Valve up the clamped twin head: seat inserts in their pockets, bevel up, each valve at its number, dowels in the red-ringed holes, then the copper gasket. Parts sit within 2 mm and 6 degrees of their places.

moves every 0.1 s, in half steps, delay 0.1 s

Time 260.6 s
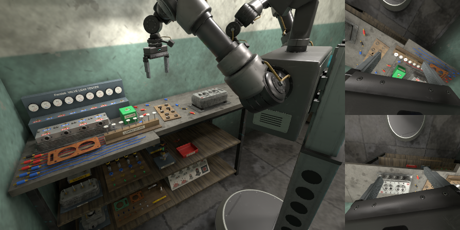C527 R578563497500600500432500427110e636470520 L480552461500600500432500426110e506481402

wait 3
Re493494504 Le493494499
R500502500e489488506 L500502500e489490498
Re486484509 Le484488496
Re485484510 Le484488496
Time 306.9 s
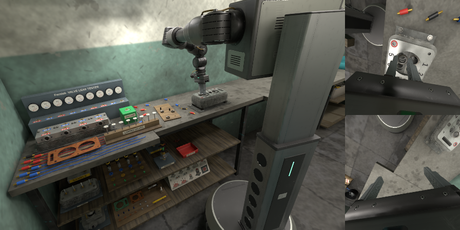C527 R644563558500600500403500524110e697465547 L548610540509598484452518586026e499515517

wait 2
L499500499
L499500499
hold
L499500499
hold
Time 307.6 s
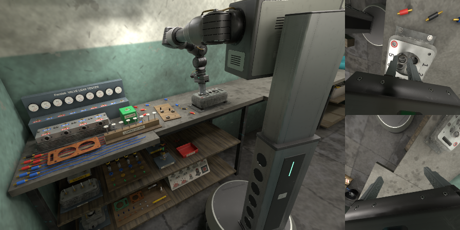C527 R644563558500600500403500524110e697465547 L548610540509598484452518586026e499515517

hold
L500500500
L500504500
L501510499
L503514497
L503514497
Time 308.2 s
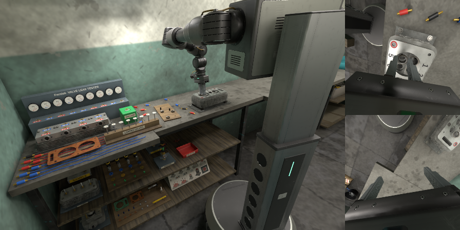C527 R644563558500600500403500524110e697465547 L548611540509598484452518586026e499515517

L501510499
hold
hold
hold
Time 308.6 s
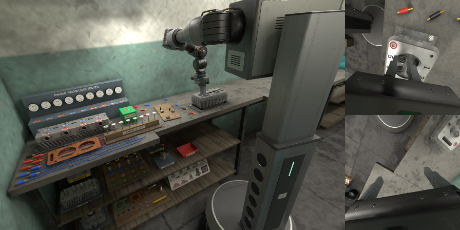C527 R644563558500600500403500524110e697465547 L548613540509598484452518586026e499517517

L501500499499500501510
L500500500499500501504
hold
hold
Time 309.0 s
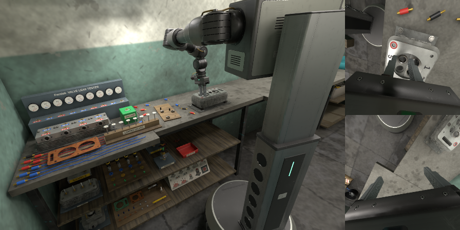C527 R644563558500600500403500524110e697465547 L548613540509598483452519585035e500517518

hold
hold
L500496500
L500488500
L497480500500500500505
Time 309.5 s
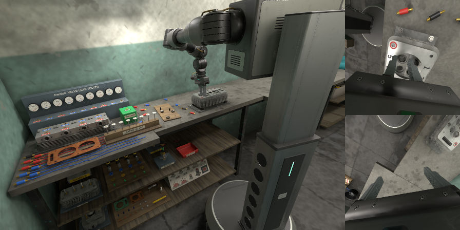C527 R644563558500600500403500524110e697465547 L548613540509598483452519585030e500517518

L490476499
L471476490
L445480473e445478470
L424488458504500501500e425478457
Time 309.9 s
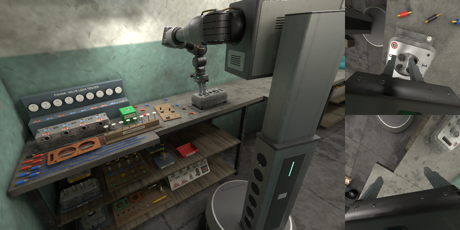C527 R644563558500600500403500524110e697465547 L546608539509598483452519585035e497514517

L409500448507502504500
L403510442509502505500
L402516443509500505500
L405520443509500505500
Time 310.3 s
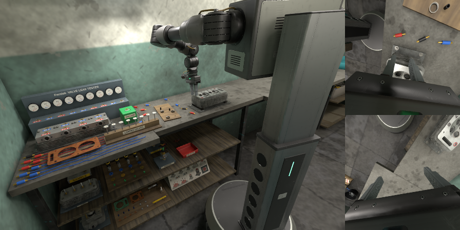C527 R644563558500600500403500524110e697465547 L529608530506599488452514587035e482511506

L406522442507500504500
L406522442507500504500e430504417
L405522441507500504500e432502411
L406522442507500504500e439504410
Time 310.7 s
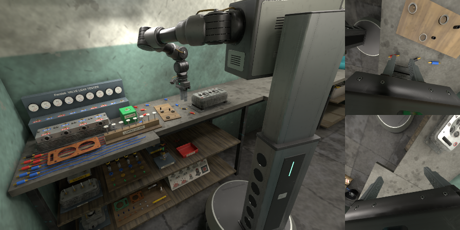C527 R644563558500600500403500524110e697465547 L510612518503600493451508587035e466513490

L406526442509500505500e445504407
L414534449509500505500
L427542455
L448544468
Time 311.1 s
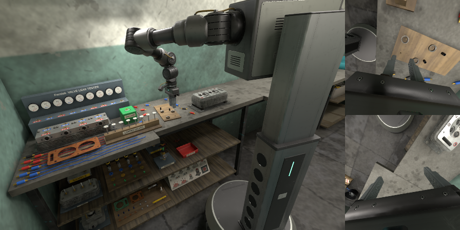C527 R644563558500600500403500524110e697465547 L492617507500600499451501587035e456514472

L470536483
L489524495
L499510499
hold
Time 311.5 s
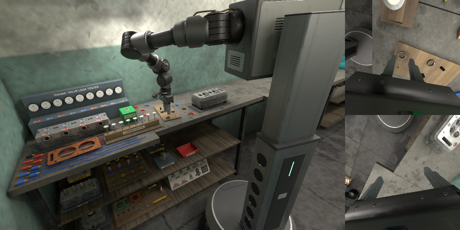C527 R644563558500600500403500524110e697465547 L485625502500600500451500587035e453517466

hold
hold
L500510500
L501522501
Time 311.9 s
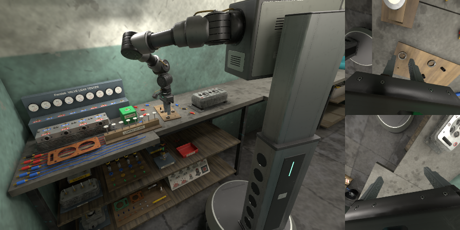C527 R644563558500600500403500524110e697465547 L485625502500600500451500587035e453517466

L501530501
L500530500
L500524500
L500516500
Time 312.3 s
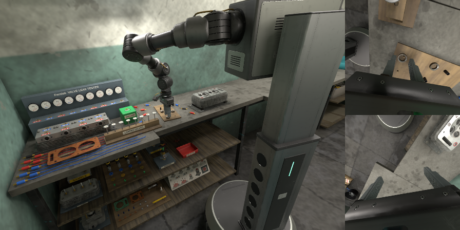C527 R644563558500600500403500524110e697465547 L485630502500600499451500587035e454520467

hold
hold
hold
L500500500501500499485
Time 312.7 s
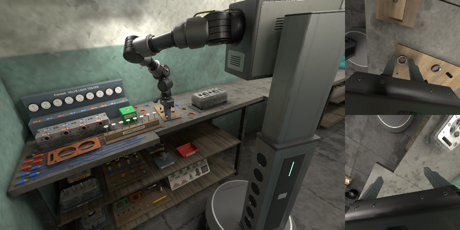C527 R644563558500600500403500524110e697465547 L485632502500600500451500587035e455522467

hold
hold
hold
hold
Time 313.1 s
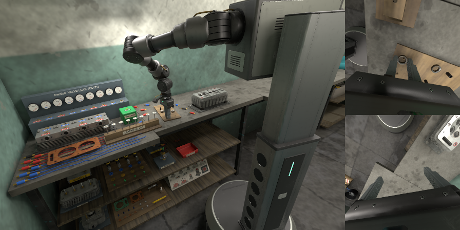C527 R644563558500600500403500524110e697465547 L485632502500600500451500587026e455522467

hold
L500494500499500501493
L500484500499500501504
L503476503
L507474504
L523472513
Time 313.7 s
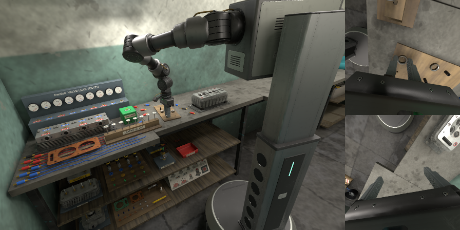C527 R644563558500600500403500524110e697465547 L485630502500600500451500587026e454520467

L545464528e515482542
L569458543499500499500e529484566
L586456554494500497500e542482586
L598458559491500495500e552486593
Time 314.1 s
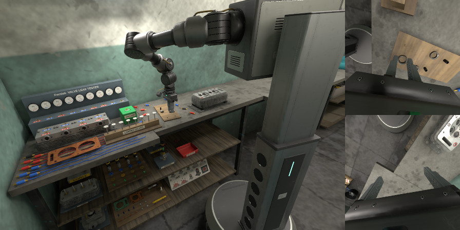C527 R644563558500600500403500524110e697465547 L493623507500600500451500587026e457517474

L599458561491500495500e562482597
L599460561491500495500
L599460561493500496500
L599460561493500496500
